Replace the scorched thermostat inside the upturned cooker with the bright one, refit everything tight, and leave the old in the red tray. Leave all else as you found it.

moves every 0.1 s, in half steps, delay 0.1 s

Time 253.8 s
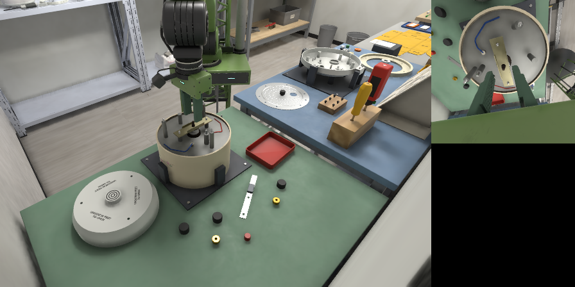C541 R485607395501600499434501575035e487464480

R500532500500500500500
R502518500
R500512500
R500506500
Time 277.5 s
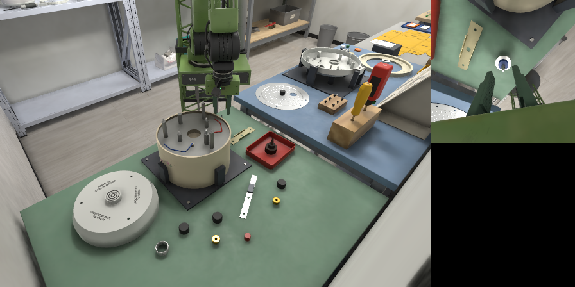C541 R507636443500600500400500502036e501463483

R498536500
R498534500
R500528500
R500518502
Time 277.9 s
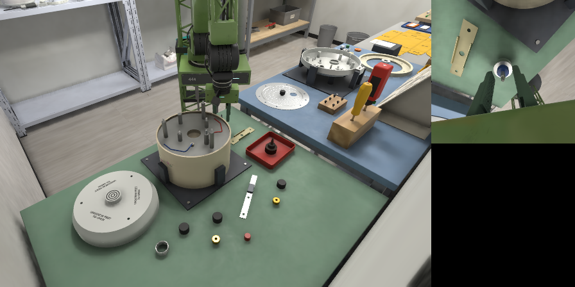C541 R507644443500600500400500502036e502468475

R500510500
R500506500
hold
hold
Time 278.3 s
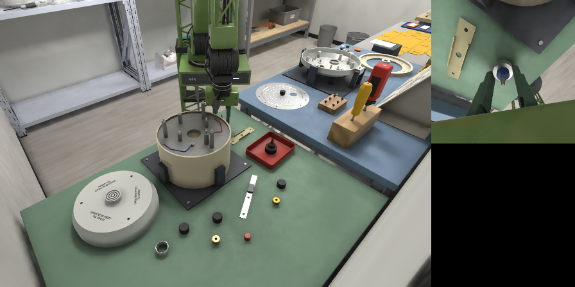C541 R507646443500600500400500502036e503470472

hold
hold
R500500500500500500474
hold
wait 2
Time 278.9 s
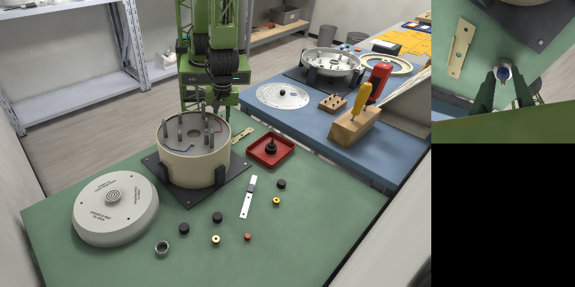C541 R507646443500600500400500502026e503471472

hold
hold
hold
hold
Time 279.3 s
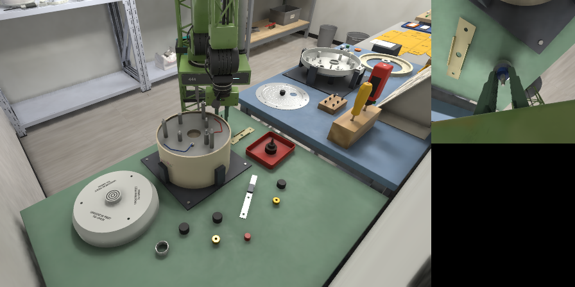C541 R507646443500600500400500502022e503471472

R500468500
R500434500
R500404502
R500394498
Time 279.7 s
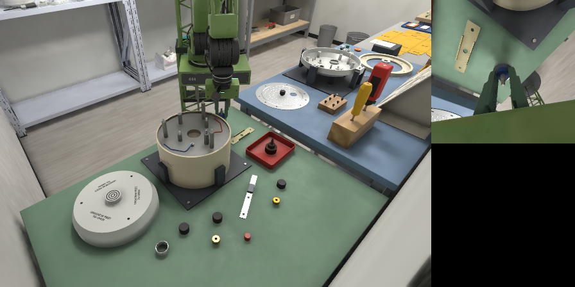C541 R507636443500600500400500502022e502466479

R500382498
R497380494
R490386477
R479398454
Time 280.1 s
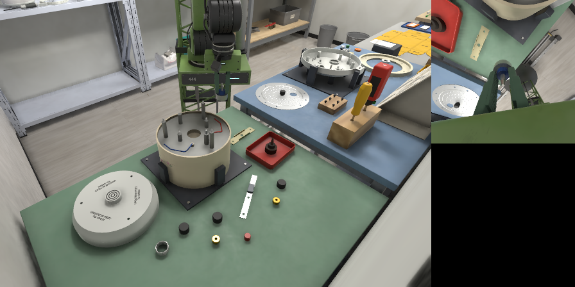C541 R506610442500600500400500501022e498453504

R467424425
R457452406
R451478392
R451494388
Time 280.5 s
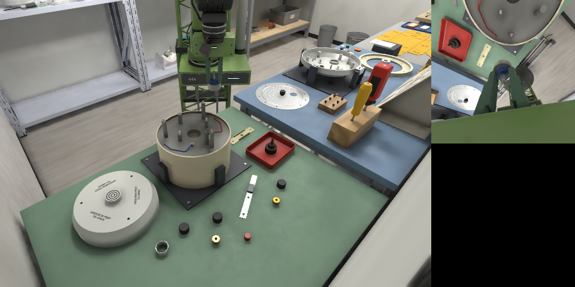C541 R499595425500600500400500501022e493450509

R449502386
R451508390
R459528411
R472550434
